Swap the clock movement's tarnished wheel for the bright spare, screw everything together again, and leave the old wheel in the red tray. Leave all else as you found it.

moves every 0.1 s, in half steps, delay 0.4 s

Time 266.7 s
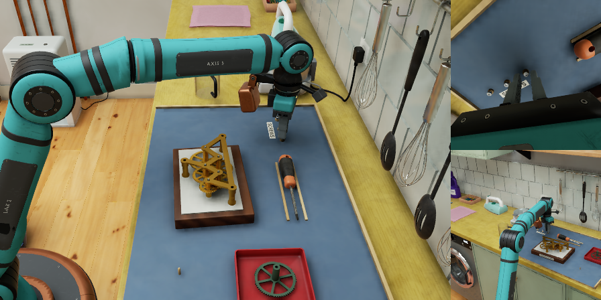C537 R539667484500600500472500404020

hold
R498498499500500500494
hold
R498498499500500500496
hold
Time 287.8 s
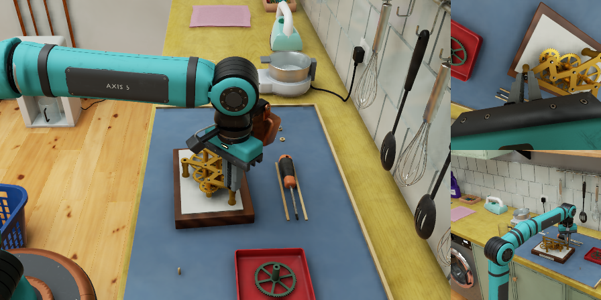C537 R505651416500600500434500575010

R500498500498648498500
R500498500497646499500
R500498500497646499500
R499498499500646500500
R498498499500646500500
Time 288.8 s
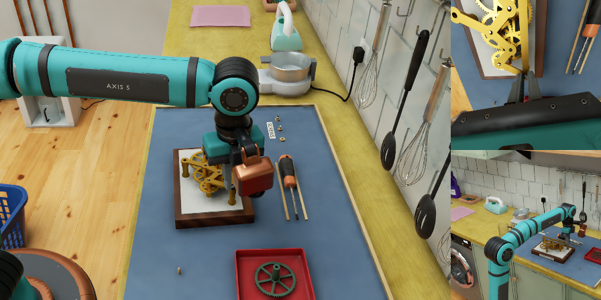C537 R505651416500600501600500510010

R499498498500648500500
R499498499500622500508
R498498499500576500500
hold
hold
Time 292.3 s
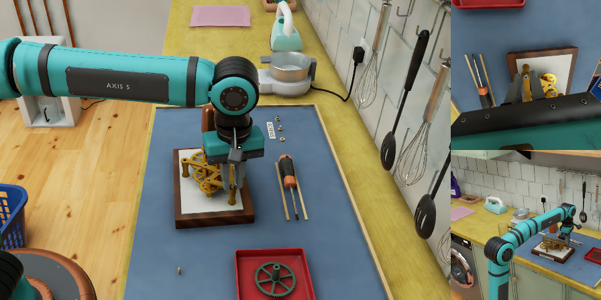C537 R505651416500600500406500466018

hold
hold
hold
hold
R498498501500502500491
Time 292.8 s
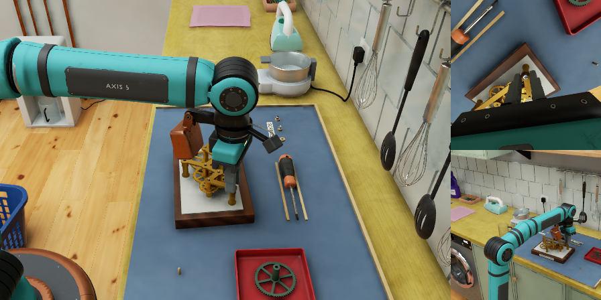C537 R505651416500600500473500404018

hold
R498498501500500500500
hold
R498498501500524500497
R498498501500570500500
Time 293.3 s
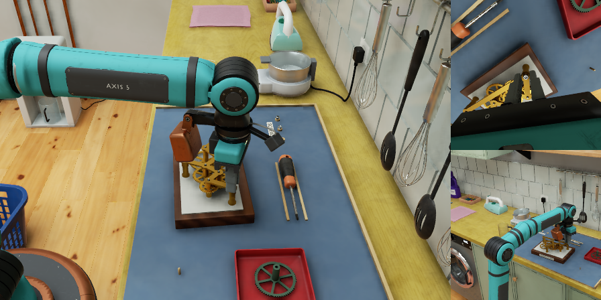C537 R505651416500600500475500403010

R498498501500612500500
R498498501500638500500
R497498499500644500500
R497496500500646500500
R497496500500646500500
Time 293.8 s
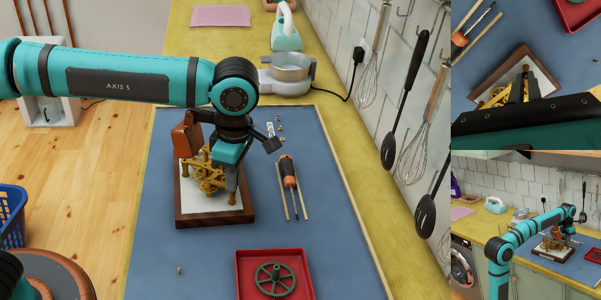C537 R505651416500600500448500415010

R497496501500648500500
R498496500500648498500
R498496500500648498500
R498496500500646498500
R498496501500646500500
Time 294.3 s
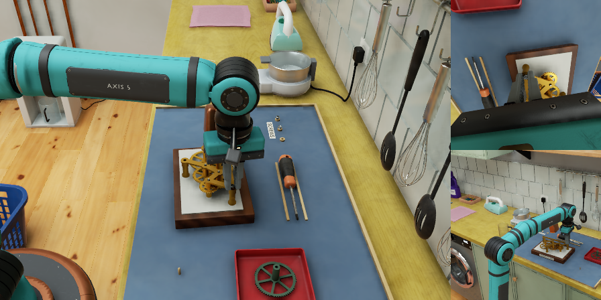C537 R505651416499600500400499502010

R498496501500646500500
R500496500500646500500
R500496500498646499500
R500496500498646499500
R500496500498646500500
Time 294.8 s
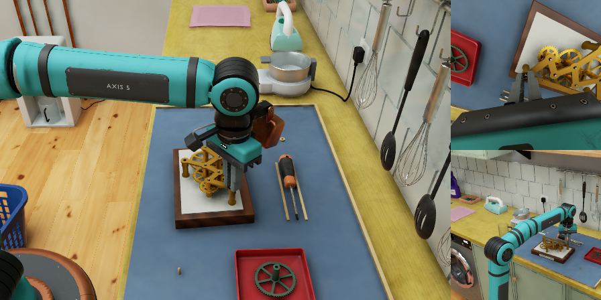C537 R505651416500600500451499587010

R500496500500648498500
R500496500499648498500
R499496498499648498500
R499496499499646501500
R498496499499646502500
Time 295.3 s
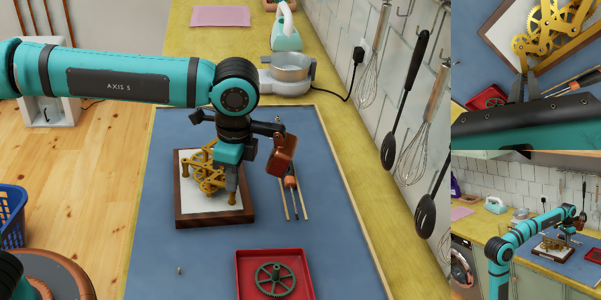C537 R505651416499600501551500586010

R498496499500646500500
R498496500498646500500
R498496500498646500500
R498496498498646500500
R497496499500648500500
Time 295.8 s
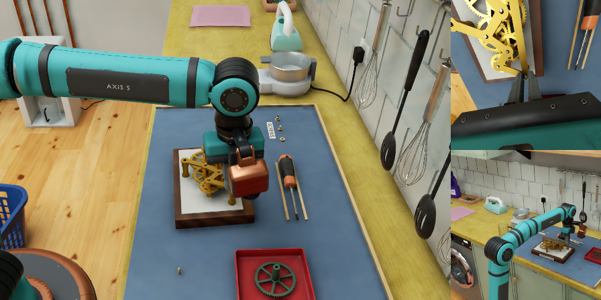C537 R505651416500600501600500499010

R497496500500648500500
R499496499500622500508
R498496499500576500500
R498496499500534500500
hold
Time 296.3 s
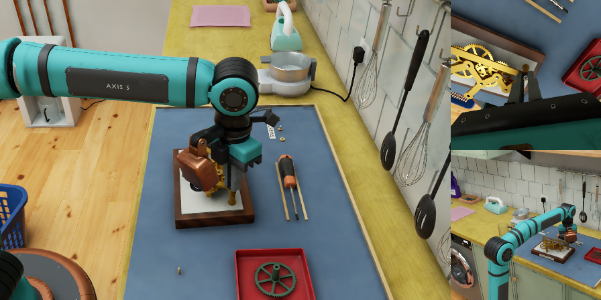C537 R505651416500600500558500419010

R498498502500476500500
R498498502500430500500
R498498502500388500500
R498498499500362500500
R498498499500354500500
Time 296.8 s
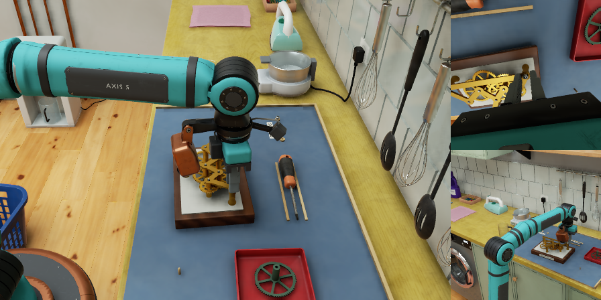C537 R505651416500600500519500402018

R497498500500352500500
R497498500500354500500
R498496501500354500500
R498496501500354500500
R498496500500354498500
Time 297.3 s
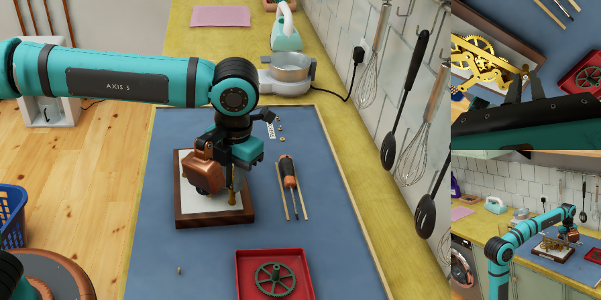C537 R505651416500600500589500454018

R498498500500354498500
R498498499501354498500
R497498501500352500500
R497498500500352500500
R498498501500352500500
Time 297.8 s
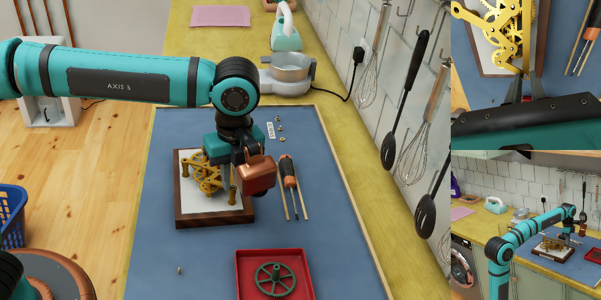C537 R505651416500600500585500553018

R498498501500354500500
R498498500500354500500
R498498500500354500500
R498496500502354500500
R497498501502354501500
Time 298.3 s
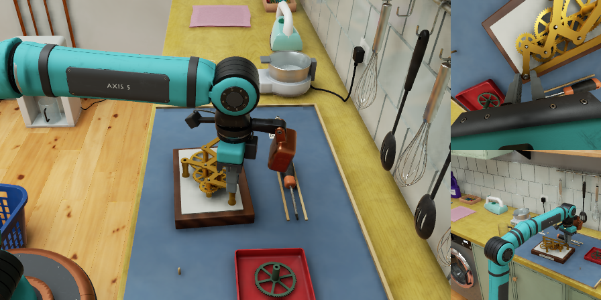C537 R505651416500600500496500600018

R497498500503354500500
R497498500502354499500
R497496499500354500500
R498496501500352500500
R498498500500352500500
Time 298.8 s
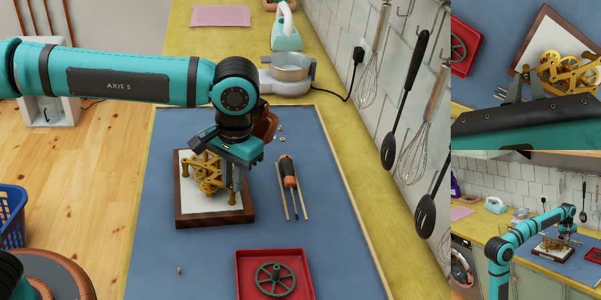C537 R505651416500600500412500547018

R498498500500352500500
R498498499500354500500
R499498502500354500500
R499498501500380500500
R498498501500422500500
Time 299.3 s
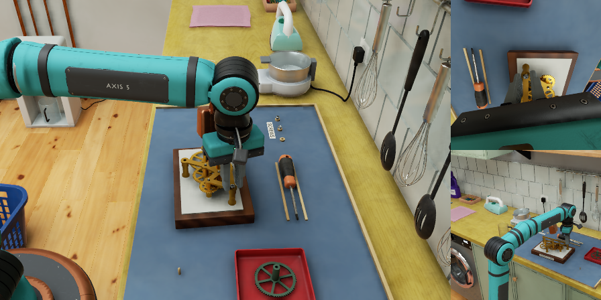C537 R505651416500600500415500447018

hold
hold
hold
hold
R498498500500502500491
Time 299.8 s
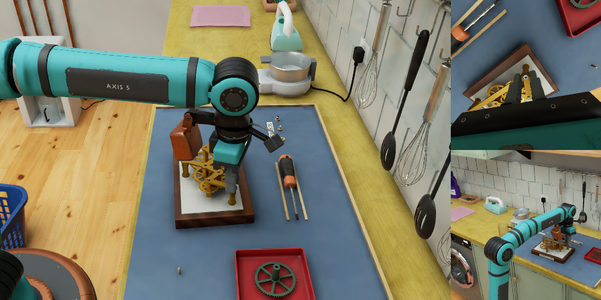C537 R505651416500600500474500403018

hold
hold
hold
R498498501500506500497
R498498501500546500500
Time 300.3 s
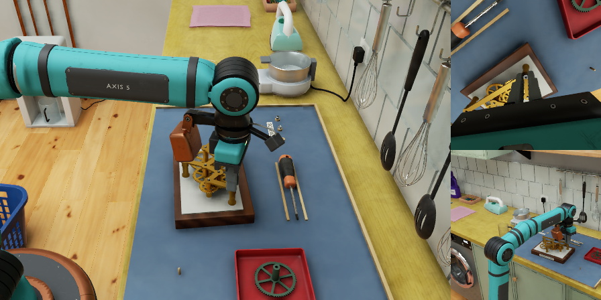C537 R505651416500600500475500403010

R498498501500590500500
R498498501500628500500
R497498499500642500500
R497498500500646500500
R497498500500648500500
R498498499500648500500
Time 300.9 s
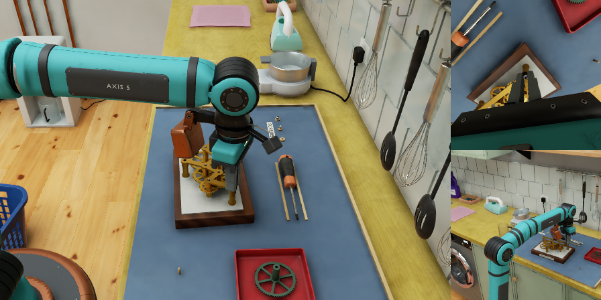C537 R505651416500600500456500410009

R498498499500648500500
R498498500500648500500
R498498500500648500507
R498498501499646498500
R498498501499646498500
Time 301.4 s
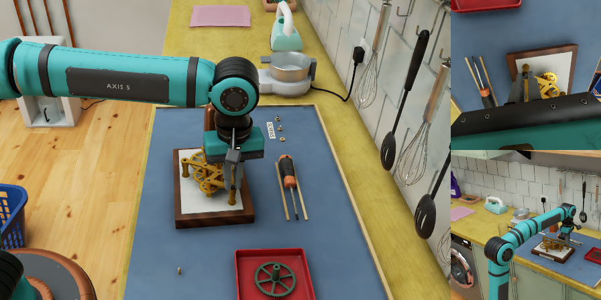C537 R505651416500600500400500502010

R499498501499646499500
R498498499500648500500
R498498499500648500500
R498498500500648500500
R498498500498646500500
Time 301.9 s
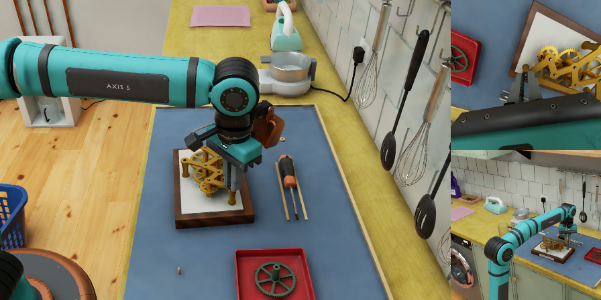C537 R505651416500600500451500587010

R498498500498646500500
R497498499498646501500
R497498500500648500500
R497498500500648500500
R497498501500648500500
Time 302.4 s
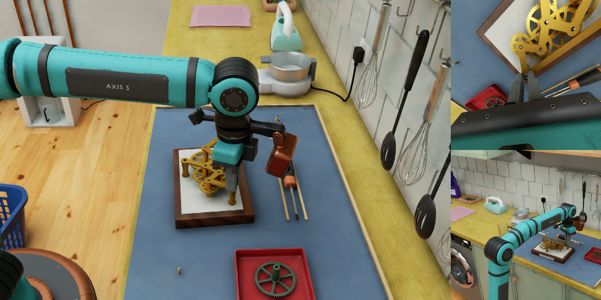C537 R505651416500600501551499586010

R497498501499646502500
R498498500500646502500
R498498500500646502500
R498498501500648500500
R498498501500648500500
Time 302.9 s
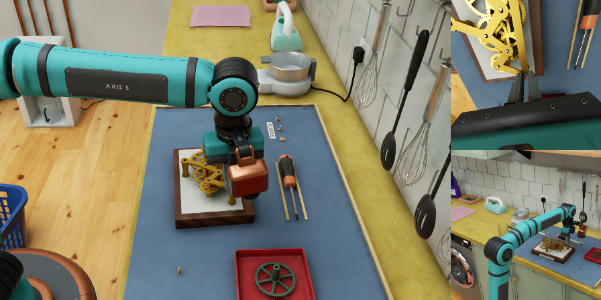C537 R505651416501600500600499499010

R499498501500640500510
R498498499500600500507
R498498499500556500500
hold
hold
